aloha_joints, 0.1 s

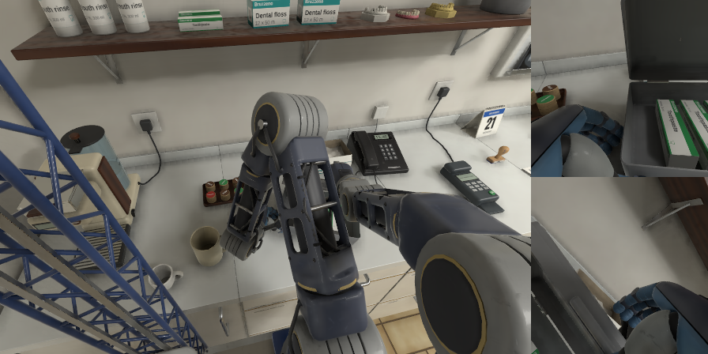R joints -75 36 -2 98 -7 -17 7, 368 519 180, 11 42 -90, 22 88 43, 54, tips 13 6 105, 17 72 105, 3 73 105, -10 73 102. L joints 89 45 -28 141 118 74 -113, 217 517 35, 71 5 -70, 7 -100 0, 46, tips 11 -10 104, 18 -68 106, 3 -69 105, -10 -66 102. Torso joints 601. Camera 78 81 685, 15 70 -70, 98 -21 0
[1.547, 0.787, -0.483, 2.460, 2.059, 1.287, -1.966, 0.57, 0.011, -0.010, 0.104, 0.018, -0.068, 0.106, 0.003, -0.069, 0.105, -0.010, -0.066, 0.102, -1.317, 0.631, -0.032, 1.709, -0.120, -0.292, 0.115, 0.67, 0.013, 0.006, 0.105, 0.017, 0.072, 0.105, 0.003, 0.073, 0.105, -0.010, 0.073, 0.102, 0.601]

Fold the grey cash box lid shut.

[1.545, 0.786, -0.481, 2.459, 2.063, 1.287, -1.966, 0.38, 0.013, -0.019, 0.103, 0.018, -0.066, 0.105, 0.003, -0.067, 0.105, -0.010, -0.066, 0.102, -1.360, 0.639, -0.077, 1.888, -0.067, -0.587, 0.087, 0.67, 0.013, 0.006, 0.105, 0.017, 0.072, 0.106, 0.003, 0.073, 0.105, -0.010, 0.073, 0.102, 0.601]
